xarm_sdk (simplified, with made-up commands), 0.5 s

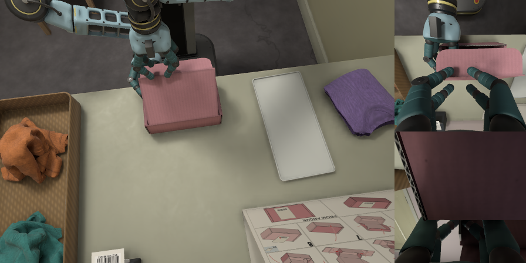R 508 -85 883, 100 -10 -1, 10 99 10, 0, tips 19 -6 131, 19 6 130, -19 6 131, -19 -6 130. L 488 -34 972, 10 0 -100, 1 100 0, 22, tips 19 20 131, 19 -19 131, -19 -20 131, -19 19 131. Base. Camera 847 30 1507, -33 2 -94, 12 99 -2
right.set_servo_cartesian([507.6, -84.5, 883.3, 94.3, 84.5, 88.6])
right.set_gripper_position(0)
right.move_thumb(18.6, -6.1, 131.2)
right.move_index(18.6, 6.3, 130.1)
right.move_middle(-18.6, 6.4, 131.1)
right.move_ring(-18.6, -6.2, 130.1)
left.set_servo_cartesian([487.5, -33.7, 972.0, 179.8, 5.5, 179.4])
left.set_gripper_position(170)
left.move_thumb(18.9, 19.7, 131.2)
left.move_index(18.6, -18.9, 130.9)
left.move_middle(-18.6, -19.6, 131.5)
left.move_ring(-18.6, 19.4, 131.4)
base.move(0.0, 0.0, 0.0)

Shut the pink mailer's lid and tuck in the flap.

right.set_servo_cartesian([508.2, -85.6, 881.7, 98.2, 84.7, 92.2])
right.move_thumb(19.0, 15.8, 118.3)
right.move_index(18.6, -25.8, 106.1)
right.move_middle(-18.6, -24.8, 110.0)
right.move_ring(-18.6, 22.7, 109.3)
left.set_servo_cartesian([493.2, -38.1, 956.6, 179.8, -0.9, 179.5])
left.move_thumb(18.9, 19.7, 131.3)
left.move_index(18.6, -18.8, 131.0)
left.move_middle(-18.6, -19.5, 131.5)
left.move_ring(-18.6, 19.3, 131.4)
base.move(0.1, 0.0, 0.0)
